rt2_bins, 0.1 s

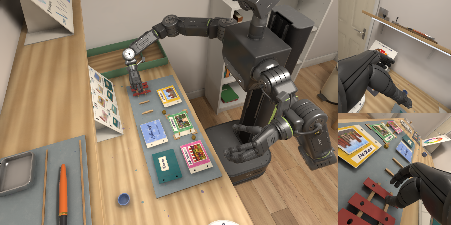R 576 -222 53, 0 5 -100, -1 100 5, 27, tips 13 19 104, 20 59 105, 5 60 105, -8 34 56, -18 33 50. L 397 455 410, 72 -56 -41, -64 -76 -8, 81, tips 13 10 103, 18 -89 104, 3 -90 105, -11 -90 102, -24 -88 86. Base. Camera 626 745 946, -13 -63 -76, -95 29 -7

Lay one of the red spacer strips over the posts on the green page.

0 128 128 125 128 128 128 169 128 128 128 128 128 128 128 128 128 128 128 128 128 128 128 128 128 128 128 128 128 0 128 128 128 128 128 128 128 128 128 128 128 128 128 128 128 128 128 128
